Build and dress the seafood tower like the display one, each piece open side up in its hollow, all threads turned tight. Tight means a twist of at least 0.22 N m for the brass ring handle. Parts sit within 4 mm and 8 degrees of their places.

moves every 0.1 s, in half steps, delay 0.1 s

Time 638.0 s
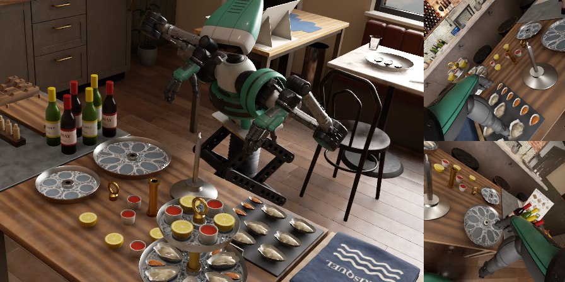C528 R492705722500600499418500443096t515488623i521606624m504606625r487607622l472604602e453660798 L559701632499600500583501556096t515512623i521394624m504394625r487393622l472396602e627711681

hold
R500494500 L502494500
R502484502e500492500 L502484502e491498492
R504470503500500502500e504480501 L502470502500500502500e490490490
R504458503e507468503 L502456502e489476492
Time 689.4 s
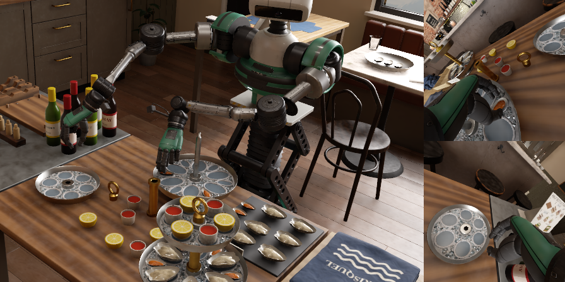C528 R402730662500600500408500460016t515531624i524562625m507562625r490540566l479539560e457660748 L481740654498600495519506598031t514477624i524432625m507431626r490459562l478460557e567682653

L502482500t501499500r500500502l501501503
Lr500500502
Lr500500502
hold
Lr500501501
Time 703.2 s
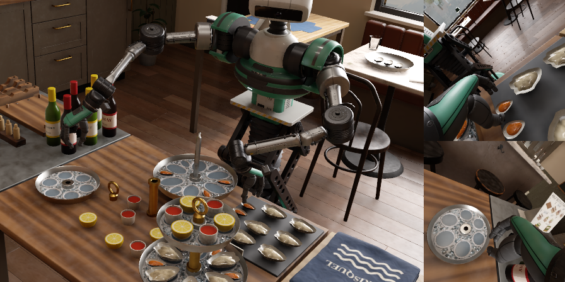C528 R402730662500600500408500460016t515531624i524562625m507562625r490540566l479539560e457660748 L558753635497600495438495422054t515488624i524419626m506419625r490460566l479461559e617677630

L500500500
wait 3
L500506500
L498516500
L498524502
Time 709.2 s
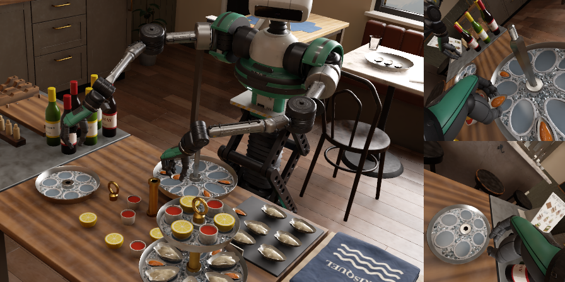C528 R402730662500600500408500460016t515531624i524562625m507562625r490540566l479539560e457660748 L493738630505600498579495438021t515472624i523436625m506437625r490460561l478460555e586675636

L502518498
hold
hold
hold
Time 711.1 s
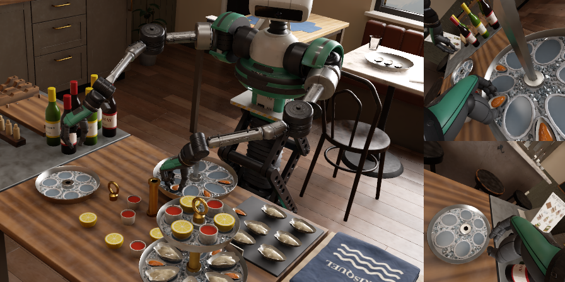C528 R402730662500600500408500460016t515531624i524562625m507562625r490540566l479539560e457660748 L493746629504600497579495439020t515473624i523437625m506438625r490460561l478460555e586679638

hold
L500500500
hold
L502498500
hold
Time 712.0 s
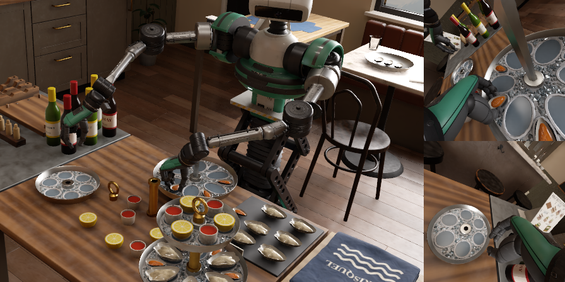C528 R402730662500600500408500460016t515531624i524562625m507562625r490540566l479539560e457660748 L493746629504600497579495439020t515473624i523437625m506438625r490460561l478460555e586679638

Lt500499500i500501500m500501500r500500499
Lt500501500i500499500m500499500r500501500
L500496500t500502500m500499500r500500501
L500484500t500502500i500497500m500498500
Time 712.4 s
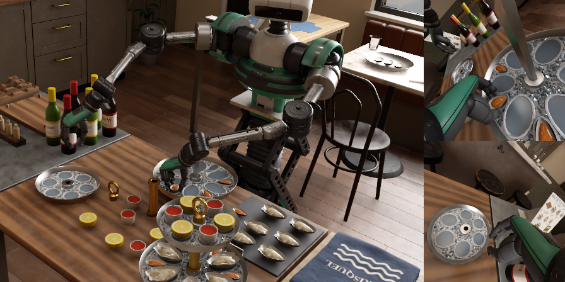C528 R402730662500600500408500460016t515531624i524562625m507562625r490540566l479539560e457660748 L493745629504600497579495439023t515474624i523436625m506437625r490460561l478460555e586679638

L502472500t500503500i500496500m500494500r500500501l500500501e508480491
L502468500t500502500i500496500m500494500r500500502l500501502
L500472500l501501503
L500484500i500498500m500498500r500500502
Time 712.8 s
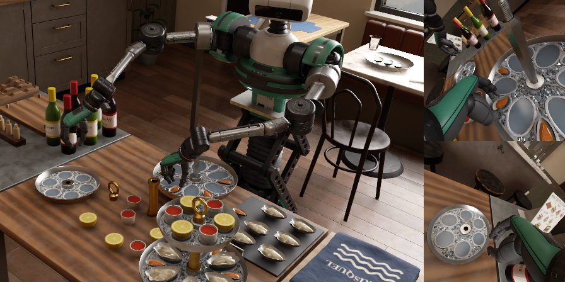C528 R402730662500600500408500460016t515531624i524562625m507562625r490540566l479539560e457660748 L493739629504600497579495439030t515476624i523431625m506431625r490460563l478461557e587675636

L500492500r500500502l500500502
Lr500500502
Ll500500501
hold
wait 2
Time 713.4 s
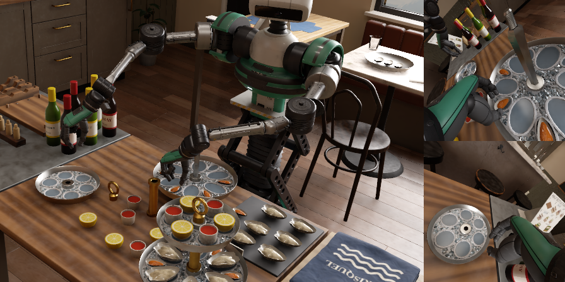C528 R402730662500600500408500460016t515531624i524562625m507562625r490540566l479539560e457660748 L493738629504600497579495439031t515476624i523430625m506430625r490460566l479461559e587675636

L498490498501490504500t500501500i500498500m500498500
L502480492503476507500
L523478484503464505500
L547484480503454505500
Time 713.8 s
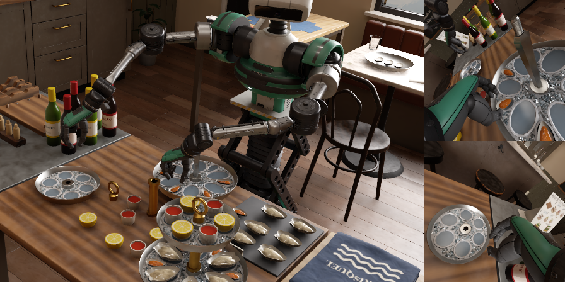C528 R402731662500600500408500460016t515531624i524562625m507562625r490540566l479539560e457660748 L495735627501600499588498452034t515477624i524428625m507428625r490460566l479461559e594674633

L568492476502446502500
L582496477500444502500e606470476
L586496478500442500500
L586498478502442500500
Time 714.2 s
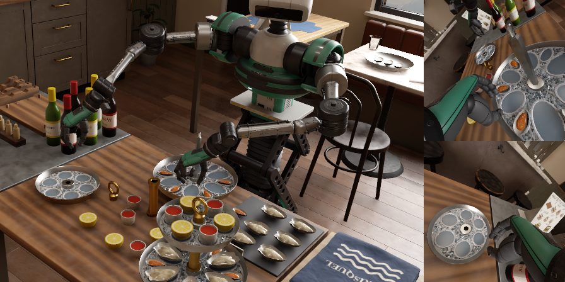C528 R402731662500600500408500460016t515531624i524562625m507562625r490540566l479539560e457660748 L511734622500600499600500491034t515477624i524428625m507428625r490460566l479461559e616669628

L584498475502442500500
L586500476502442500500
L584502477500442498500
L577508478500442498500
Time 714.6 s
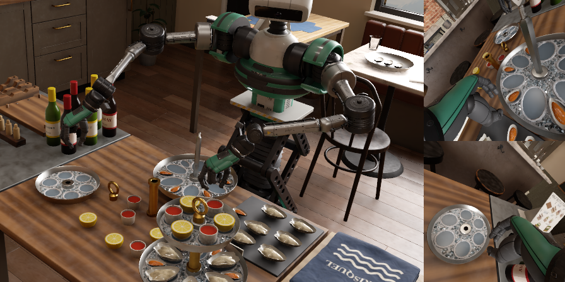C528 R402730662500600500408500460016t515531624i524562625m507562625r490540566l479539560e457660748 L529734617499600500594501533034t515477624i523428625m507428625r490460566l479461559e635666630

L565520480500442500500
L550538483500442500500
L527560489500446500500
L509576496500454500500e472534499
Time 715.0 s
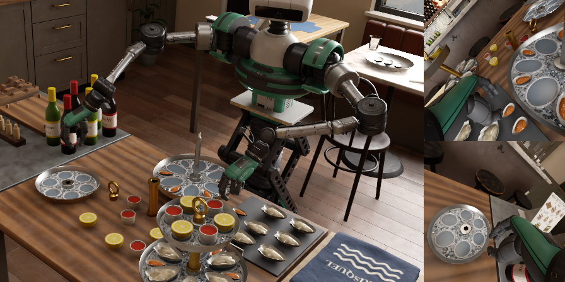C528 R402730662500600500408500460016t515531624i524562625m507562625r490540566l479539560e457660748 L540742613499600500573501569034t515477624i523428625m507428625r490460566l479461559e641670633

L500570500500470498500
L498550500
L500528500500496500500
L502508500
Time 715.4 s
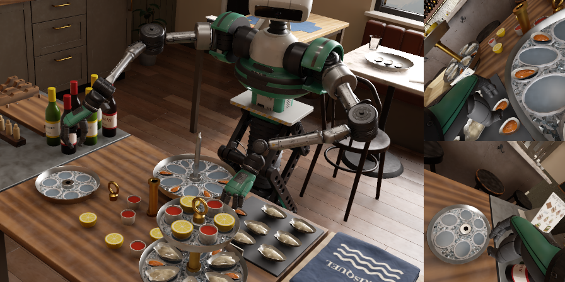C528 R402731662500600500408500460016t515531624i524562625m507562625r490540566l479539560e457660748 L540753613499600500563500578034t515477624i523428625m507428625r490460566l479461559e636675632

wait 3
L500500500
hold
hold
L500508502
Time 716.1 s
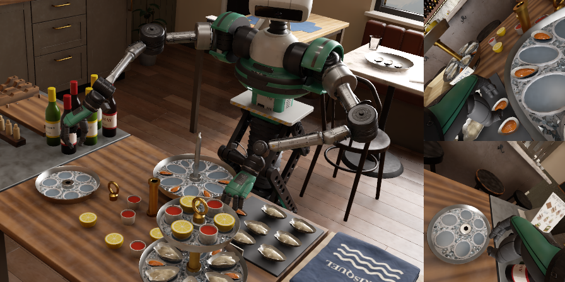C528 R402730662500600500408500460016t515531624i524562625m507562625r490540566l479539560e457660748 L540754613499600500562501578034t515477624i523428625m507428625r490460566l479461559e636675633

L500516502
L500524500500500498500
L500526500
L500522500
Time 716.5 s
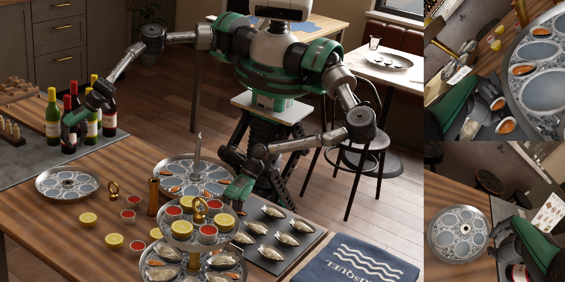C528 R402730662500600500408500460016t515531624i524562625m507562625r490540566l479539560e457660748 L540759613500600500562500578034t515477624i523428625m507428625r490460566l479461559e635677633

L500516500
hold
hold
hold
L500500500
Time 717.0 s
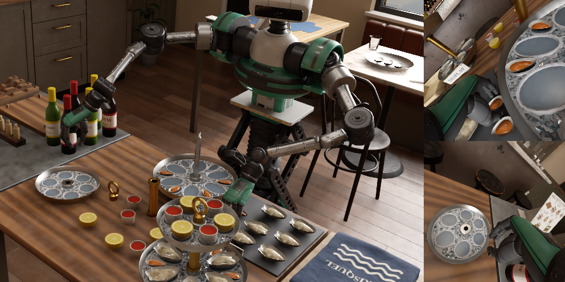C528 R402730662500600500408500460016t515531624i524562625m507562625r490540566l479539560e457660748 L540760613500600500562500578034t515477624i523428625m506428625r490460566l479461559e634678633

L500498500t501501500
L500496500i500500501
hold
L500498500
hold
Lt500498500i500505499m500502500
Lt500496500i500507499m500505500
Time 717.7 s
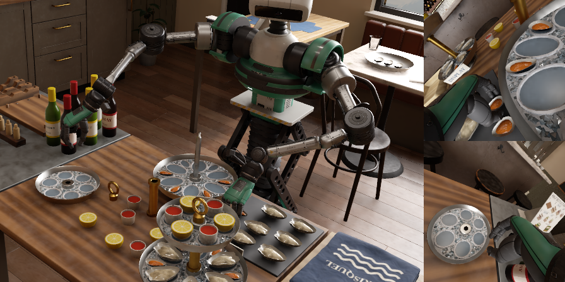C528 R402730662500600500408500460016t515531624i524562625m507562625r490540566l479539560e457660748 L540760613500600500562500578034t515478624i523430626m506429625r490460566l479461559e635678633

Lt500496500
Lt500496500i500504500m500505500
Lt500497500i500504500m500505500
Lt500501500i500499500m500505500
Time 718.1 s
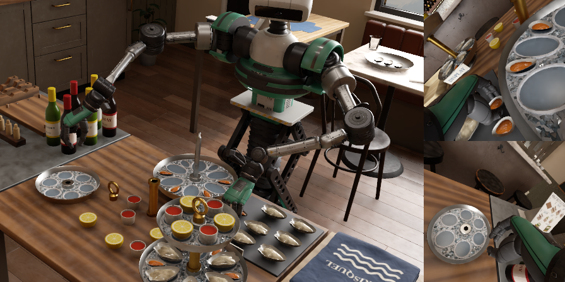C528 R402730662500600500408500460016t515531624i524562625m507562625r490540566l479539560e457660748 L540760613500600500562500578024t515474624i524436625m507435625r490460566l479461559e635678633

Lt500499500i500501500m499500500
Lt500495499m500500499r500500499l500500499
Lt500494499i500502500r500500497l500500498
Li500502499m500502499l501500497
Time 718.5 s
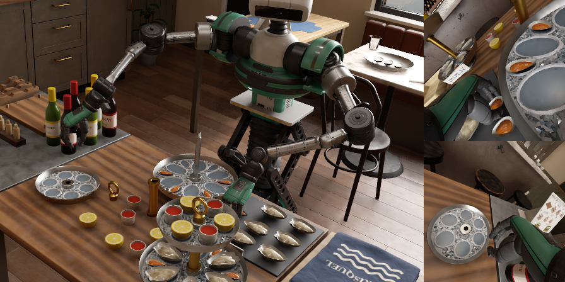C528 R402730662500600500408500460016t515531624i524562625m507562625r490540566l479539560e457660748 L540760613500600500562500578023t515473624i524435626m506435625r490460564l478461558e635678633

Li500503499r500500497
Lr500499498l500499498
hold
L500496500
L500478500
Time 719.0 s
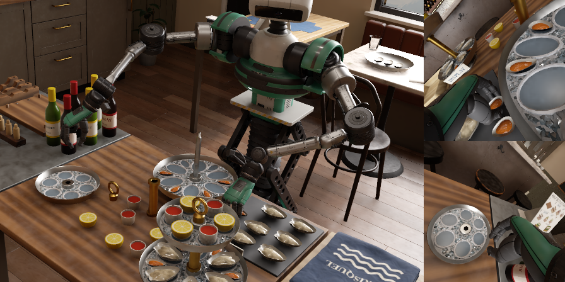C528 R402730662500600500408500460016t515531624i524562625m507562625r490540566l479539560e457660748 L540760613500600500562500578023t515473624i524436625m506435625r490459561l478460555e635678633

L500456500500504500500
L500432500500518500500
L502418502500532500500e529454497
L497418514500544500500e529450497
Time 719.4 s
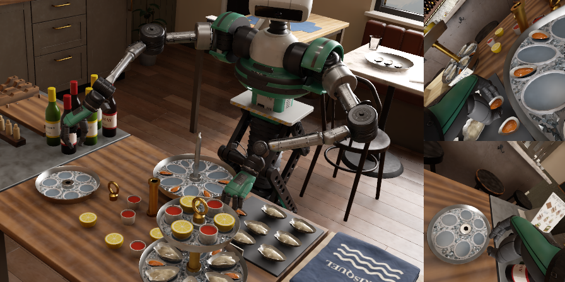C528 R402730662500600500408500460016t515531624i524562625m507562625r490540566l479539560e457660748 L540749613500600500569500572023t515473624i524436625m506435625r490459561l478460555e639672632

L494430529500552500500
L489452549500556500500
L483470566502556500500
L480486582502556498500
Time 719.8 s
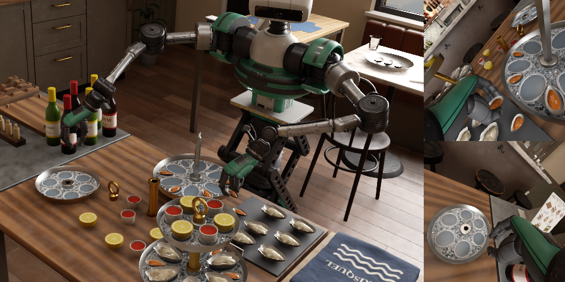C528 R402730662500600500408500460016t515531624i524562625m507562625r490540566l479539560e457660748 L538736623500600500593500537023t515473624i524436625m506435625r490459561l478460555e643665632

L479494590500556498500
L478496594500556500500
L478498596502556500500e469498490
L480500596502556500500e461496489
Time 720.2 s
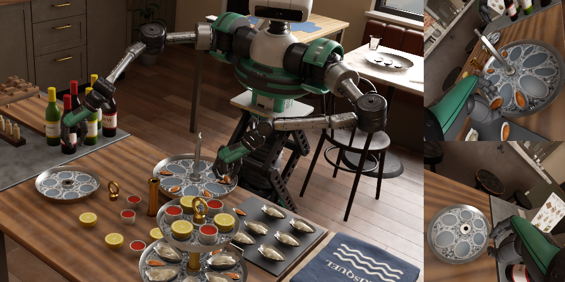C528 R402730662500600500408500460016t515531624i524562625m507562625r490540566l479539560e457660748 L534735640500600499600500501023t515473624i524436625m506435625r490459561l478460555e638665631

L480500596502556500500
L478500596500556500500
L478500594500556500500
L480504584502550500500
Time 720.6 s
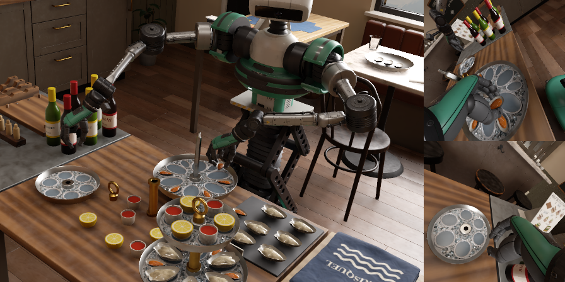C528 R402730662500600500408500460016t515531624i524562625m507562625r490540566l479539560e457660748 L529735661500600499592499461023t515473624i524436625m506435625r490459561l478460555e627666628

L484510570502540500500
L490524541500524500500
L497534514
L502524502
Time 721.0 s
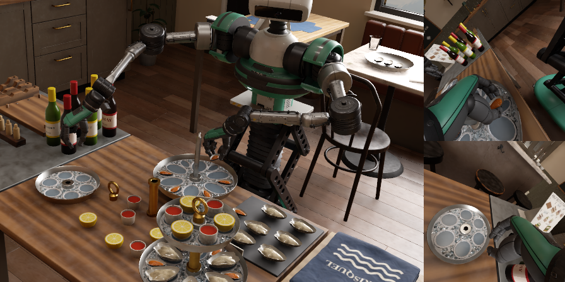C528 R402730662500600500408500460016t515531624i524562625m507562625r490540566l479539560e457660748 L526740673501600499579499439023t515473624i524436625m506435625r490459561l478460555e619670628

hold
hold
L500500500
hold
hold
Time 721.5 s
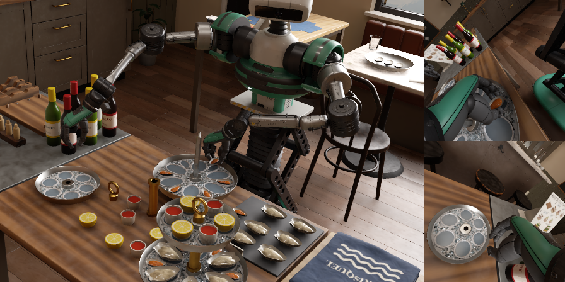C528 R402730662500600500408500460016t515531624i524562625m507562625r490540566l479539560e457660748 L526741673500600500580499439023t515473624i524436625m506435625r490459561l478460555e619670628

hold
L500504500
L498512498
L498518498502500500500e494502501
L500520500
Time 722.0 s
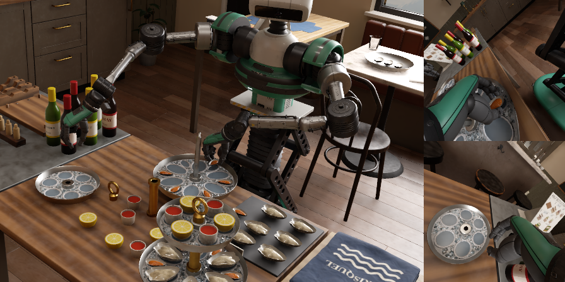C528 R402730662500600500408500460016t515531624i524562625m507562625r490540566l479539560e457660748 L526743673501600500580500439023t515473624i524436625m506435625r490459561l478460555e619671629

L500516500
L500512500
hold
hold
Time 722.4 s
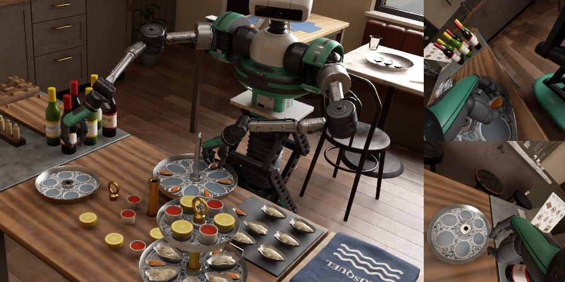C528 R402730662500600500408500460016t515531624i524562625m507562625r490540566l479539560e457660748 L526746673500600500580500439023t515473624i524436625m506435625r490459561l478460555e618672629

hold
Lt501498500i499501500m500501500
L500498500t500501500i500501500m500501500
Li500499500m500499500
L500496500t500501500i500498500m500498500
L500484500t500502500i500497500m500497500
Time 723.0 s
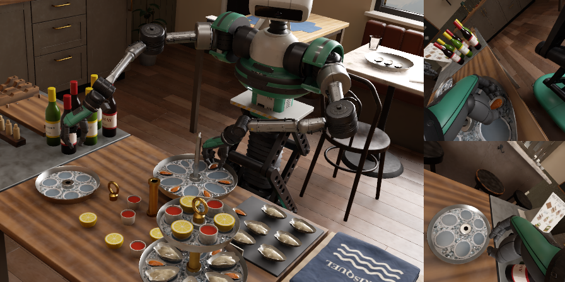C528 R402730662500600500408500460016t515531624i524562625m507562625r490540566l479539560e457660748 L526746672500600500580500439025t515475624i524435625m506435625r490459561l478460555e618672629

L500472500i500496500m500497500
L502468500t500501500m500497500r500500502l500500502
L502472500i500498500r500501503l501501503
L500484500i500499500r500501503
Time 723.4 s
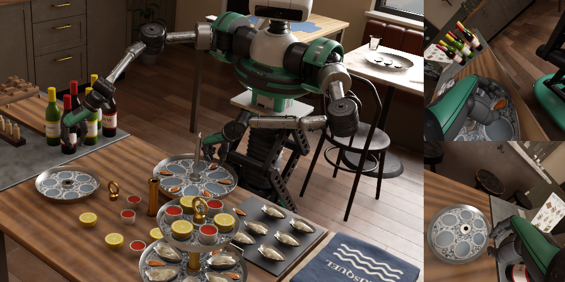C528 R402730662500600500408500460016t515531624i524562625m507562625r490540566l479539560e457660748 L526740672500600500580500440030t515477624i524431625m506431625r490459562l478460556e619669628

L500494500l500500502
Lr500500502l500500501
Ll500500501
hold
hold
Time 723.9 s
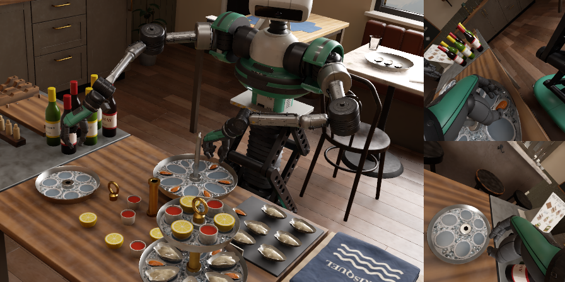C528 R402730662500600500408500460016t515531624i524562625m507562625r490540566l479539560e457660748 L526739673500600500580500439031t515477624i524431625m506430625r491460566l479461559e619669628

hold
L502488498500490500500t500501500i500498500m500498500
L505476493500476500500
L516476470500462502500
L526484448500452500500
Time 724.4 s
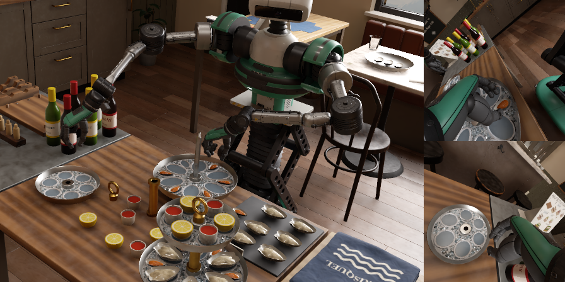C528 R402731662500600500408500460016t515531624i524562625m507562625r490540566l479539560e457660748 L527735670500600500588500453034t515477624i524429625m506429625r491460566l479461559e624667628

L532492429500446500500
L536496419500444500500
L539498416500442500500
L537498415498442500500e554490516
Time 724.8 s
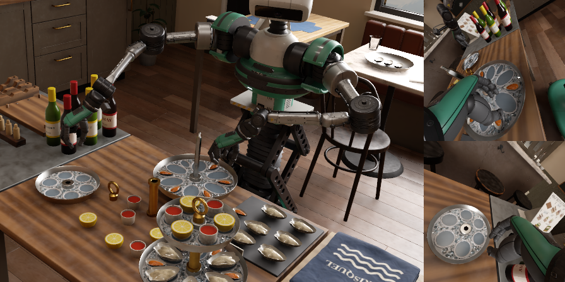C528 R402730662500600500408500460016t515531624i524562625m507562625r490540566l479539560e457660748 L536734651499600501600501498034t515477624i524429625m506429625r491460566l479461559e639666631

L537500415498442500500
L537500415500442500500
L536502417500442500500
L533506421498444498500
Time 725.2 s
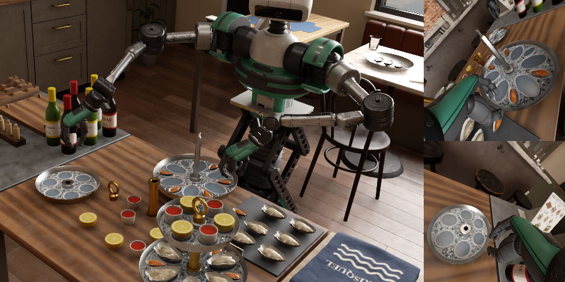C528 R402730662500600500408500460016t515531624i524562625m507562625r490540566l479539560e457660748 L543734635499600500594501535034t515477624i524429625m506429625r491460566l479461559e648665635

L529520432498444498500
L522536447500442500500
L512560472500446500500
L503576493498454500500e463538491
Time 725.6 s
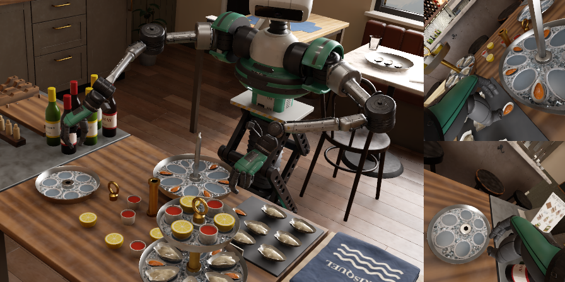C528 R402730662500600500408500460016t515531624i524562625m507562625r490540566l479539560e457660748 L548744623499600500569500573034t515477624i524429625m506429625r491460566l479461559e648669635

L500570502498472500500e467534494
L500552502498488500500e478522496
L500528502500496500500
L500508502
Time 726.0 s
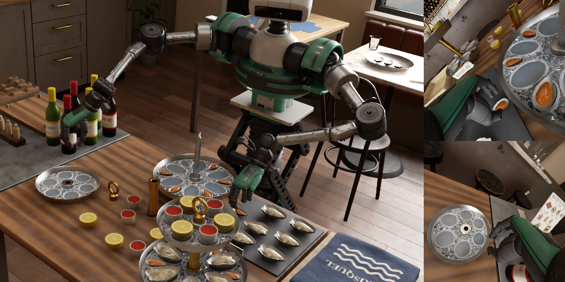C528 R402731662500600500408500460016t515531624i524562625m507562625r490540566l479539560e457660748 L548753623500600500562501579034t515477624i524429625m506429625r491460566l479461559e643674634

hold
hold
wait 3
L500508500
L500516500500502500500
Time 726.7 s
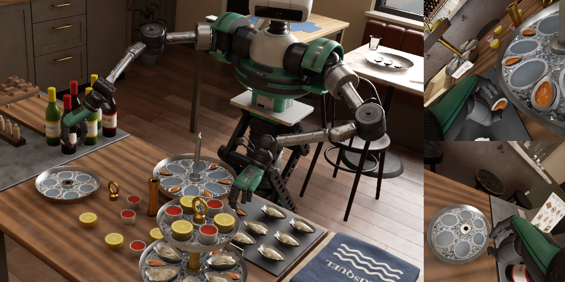C528 R402730662500600500408500460016t515531624i524562625m507562625r490540566l479539560e457660748 L547754624499600500562501579034t515477624i524429625m506429625r491460566l479461559e642674634

L500524502
L500528500
L500524500
L500516500
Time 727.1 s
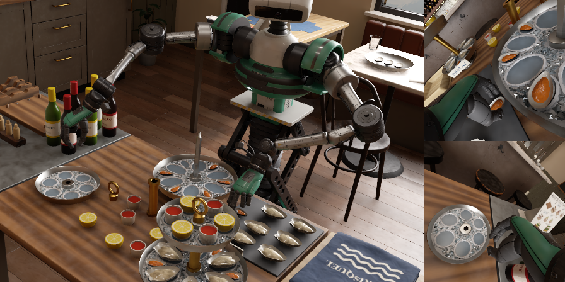C528 R402730662500600500408500460016t515531624i524562625m507562625r490540566l479539560e457660748 L547759624500600500562500578034t515477624i524429625m506429625r491460566l479461559e641677634

L502508500
hold
hold
L500502500
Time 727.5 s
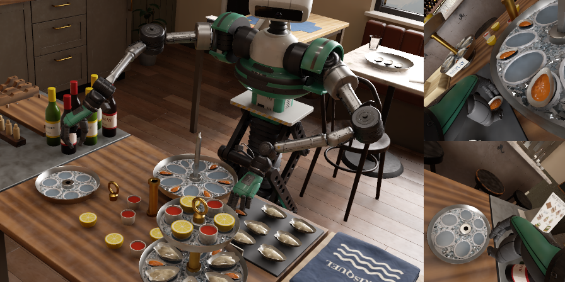C528 R402730662500600500408500460016t515531624i524562625m507562625r490540566l479539560e457660748 L547760624499600500562500578034t515478624i524429625m506429625r491460566l479461559e641677635

Lt500501500
hold
hold
L502498500
L502496500
L500496500
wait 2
Lt500496500i500505500m500505500
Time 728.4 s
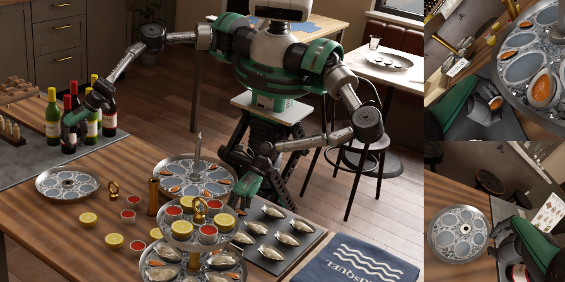C528 R402730662500600500408500460016t515531624i524562625m507562625r490540566l479539560e457660748 L547760624500600500562500578034t515478624i524429625m506429625r491460566l479461559e641677635

hold
Lt500496500i500505500m500505500
Lt500496500i500505500m500505500
Lt500496500i500505500m500505500
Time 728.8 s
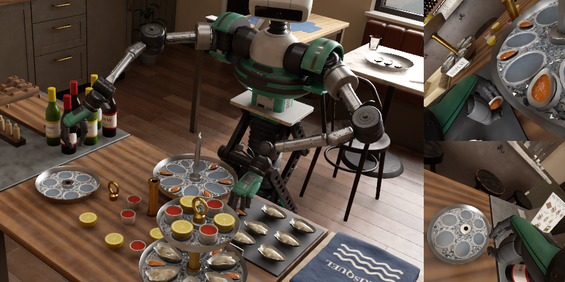C528 R402730662500600500408500460016t515531624i524562625m507562625r490540566l479539560e457660748 L547760624499600500562500578023t515473624i524435626m506435626r491460566l479461559e641677635

Lt500501500i500505500m500499500
Lt500497499i499501499m500501499
Lt500495499m500502499r499500498l500500498
Lt500493498i499501499m500503499r500500497
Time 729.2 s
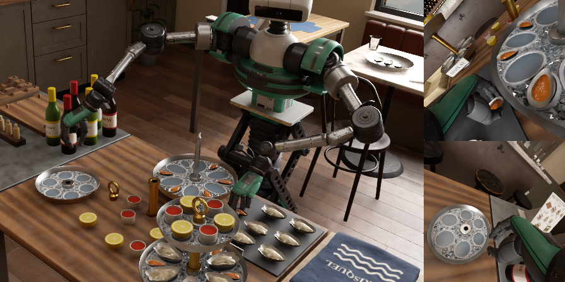C528 R402730662500600500408500460016t515531624i524562625m507562625r490540566l479539560e457660748 L547760624500600500562500578023t515474624i524436625m506435625r490460565l479461559e641677635

Lt500494499r500500497l500500497
Lt500495499r500500497
Lr500499498l500499498
hold
L500486500
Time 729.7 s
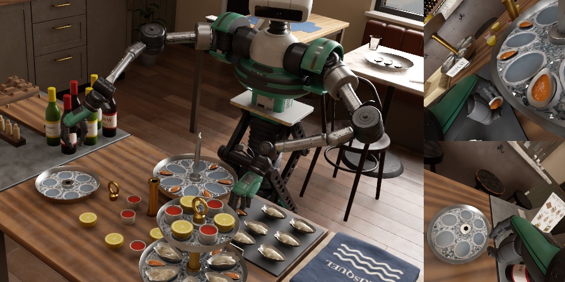C528 R402730662500600500408500460016t515531624i524562625m507562625r490540566l479539560e457660748 L547760624500600500562500578022t515473624i524436625m506435625r490459561l478460555e641677635

L500464500
L502438500
L504414501500498500500
L497406514e513462496
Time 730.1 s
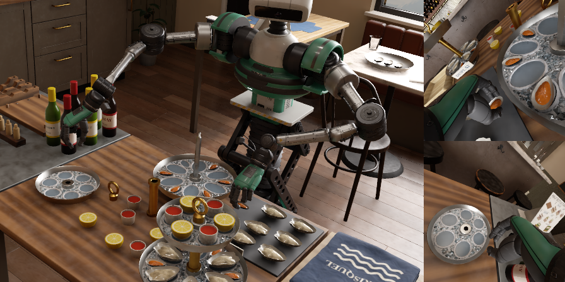C528 R402730662500600500408500460016t515531624i524562625m507562625r490540566l479539560e457660748 L548748624499600500562501579022t515473624i523436625m506435625r490459561l478460555e645672635

L487412536500496498500
L476436563500494498500
L463466585
L453490595500498500500
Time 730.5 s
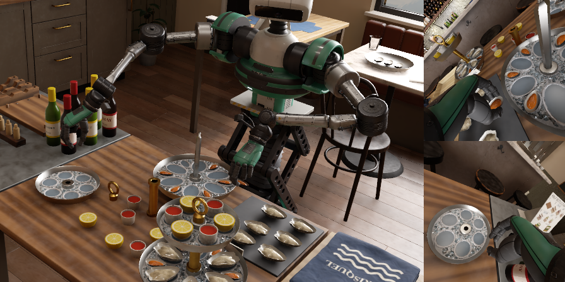C528 R402730662500600500408500460016t515531624i524562625m507562625r490540566l479539560e457660748 L542734638500600500559501580022t515473624i523436625m506435625r490459561l478460555e639670632

L449502598e409532485
L447504598500504500500e402530489
L441502595500512500500e403528498
L434502587502524498500e410522503
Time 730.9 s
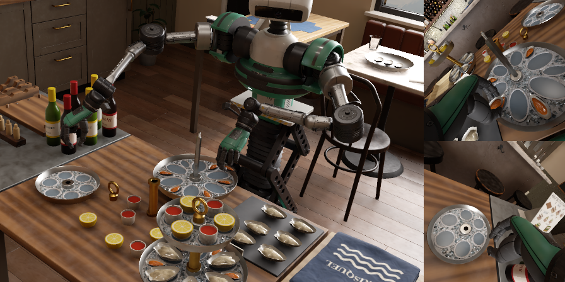C528 R402731662500600500408500460016t515531624i524562625m507562625r490540566l479539560e457660748 L532734657500600500562501578022t515473624i523436625m506435625r490459561l478460555e619677630

L426498579502540500500e419510507
L418496568500548500500e425502508
L409496558500550500500e427498510
L404500545502544500500e428496515
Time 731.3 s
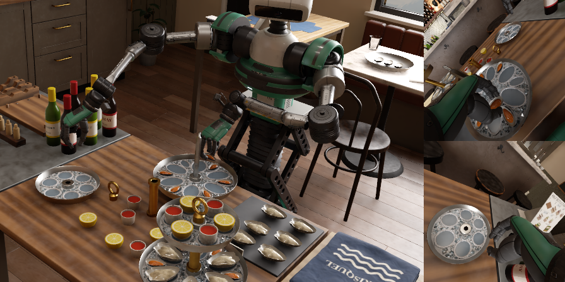C528 R402730662500600500408500460016t515531624i524562625m507562625r490540566l479539560e457660748 L512734673501600500586499551022t515473624i523436625m506435625r490459561l478460555e602678632

L405508529502534502500e432498517
L424518516502522502500
L458534506500512502500
L485532501
